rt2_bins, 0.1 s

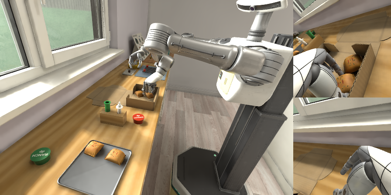R 684 -227 127, -20 68 -71, 98 10 -18, 23, tips 14 24 134, 16 78 136, 7 47 80, -11 44 71. L 534 -29 25, 5 -3 -100, -61 -79 0, 27, tips 14 -20 134, 16 -79 135, 7 -47 72, -11 -45 64. Base. Camera 400 825 468, 15 -86 -48, -98 -21 7

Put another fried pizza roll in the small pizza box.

0 128 128 128 128 128 128 200 128 128 128 128 128 128 128 128 128 128 128 128 128 128 128 128 128 128 175 128 128 128 128 128 128 128 128 130 128 128 129 128 128 128
